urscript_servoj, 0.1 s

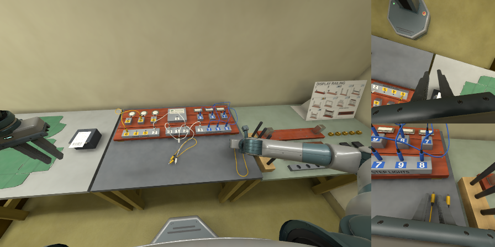R joints 50 62 -86 124 -163 70 89, 563 -354 17, 60 -12 -79, -20 -98 0, 26. L joints 102 87 -94 129 -84 96 -113, 394 466 262, 0 0 -100, -42 91 0, 26. Torso joints 757. Base. Camera 134 -6 682, 69 -5 -73, -8 -100 0
servoj([0.8789, 1.0844, -1.5061, 2.1592, -2.8477, 1.2232, 1.5571]) # right
rq_move(204) # right
servoj([1.7885, 1.5260, -1.6362, 2.2588, -1.4713, 1.6773, -1.9709]) # left
rq_move(204) # left
set_torso([0.757])
set_base([0.000, 0.000, 0.0000])

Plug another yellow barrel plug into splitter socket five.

servoj([0.8743, 1.0863, -1.5061, 2.1614, -2.8607, 1.2223, 1.5626]) # right
rq_move(255) # right
set_base([0.000, 0.000, 0.0001])
